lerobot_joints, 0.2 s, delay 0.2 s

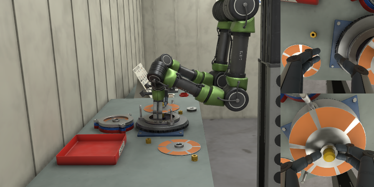R joints -26 3 115 27 -91 138, 439 5 103, -1 -5 -100, -26 -97 5, 30, tips 0 -21 127, 12 26 131, -12 26 131. L joints 6 -2 120 47 -112 103, 439 178 103, 5 -5 -100, 0 -100 5, 36, tips 0 27 145, 12 -26 146, -12 -26 146. Torso joints 673. Base. Camera 301 1611 519, 15 -97 -20, -99 -14 -6
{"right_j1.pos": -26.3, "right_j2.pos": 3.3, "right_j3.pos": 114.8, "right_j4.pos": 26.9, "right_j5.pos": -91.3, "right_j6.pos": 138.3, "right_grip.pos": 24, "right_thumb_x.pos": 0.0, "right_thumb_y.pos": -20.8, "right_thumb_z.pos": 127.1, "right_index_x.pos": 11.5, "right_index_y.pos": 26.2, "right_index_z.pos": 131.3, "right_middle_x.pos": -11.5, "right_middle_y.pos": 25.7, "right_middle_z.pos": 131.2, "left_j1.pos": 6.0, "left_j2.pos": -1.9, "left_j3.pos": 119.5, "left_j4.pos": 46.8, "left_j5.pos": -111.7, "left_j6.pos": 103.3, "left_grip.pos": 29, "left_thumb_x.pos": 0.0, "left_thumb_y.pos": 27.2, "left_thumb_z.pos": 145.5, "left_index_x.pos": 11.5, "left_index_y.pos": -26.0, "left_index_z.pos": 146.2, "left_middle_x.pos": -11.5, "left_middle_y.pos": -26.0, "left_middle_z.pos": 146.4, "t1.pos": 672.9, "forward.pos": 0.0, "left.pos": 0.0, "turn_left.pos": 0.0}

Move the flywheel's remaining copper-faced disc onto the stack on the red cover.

{"right_j1.pos": -26.3, "right_j2.pos": 5.8, "right_j3.pos": 119.2, "right_j4.pos": 27.2, "right_j5.pos": -97.4, "right_j6.pos": 141.4, "right_grip.pos": 12, "right_thumb_x.pos": 0.0, "right_thumb_y.pos": -0.3, "right_thumb_z.pos": 114.5, "right_index_x.pos": 11.5, "right_index_y.pos": 8.2, "right_index_z.pos": 121.3, "right_middle_x.pos": -11.5, "right_middle_y.pos": 7.4, "right_middle_z.pos": 121.7, "left_j1.pos": 6.0, "left_j2.pos": -2.0, "left_j3.pos": 119.6, "left_j4.pos": 46.7, "left_j5.pos": -111.6, "left_j6.pos": 103.2, "left_grip.pos": 29, "left_thumb_x.pos": 0.0, "left_thumb_y.pos": 27.6, "left_thumb_z.pos": 145.4, "left_index_x.pos": 11.5, "left_index_y.pos": -26.1, "left_index_z.pos": 146.2, "left_middle_x.pos": -11.5, "left_middle_y.pos": -26.1, "left_middle_z.pos": 146.4, "t1.pos": 673.3, "forward.pos": 0.0, "left.pos": 0.0, "turn_left.pos": 0.0}
